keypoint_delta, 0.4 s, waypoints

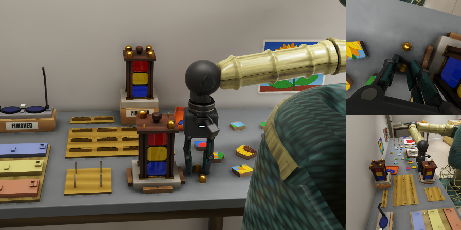R 84 604 1089, 0 100 -1, -100 0 -6, 32. Base. Camera 1426, 1 40 92, 100 -3 0

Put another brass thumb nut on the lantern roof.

R500500500476500499524501502 B500500500
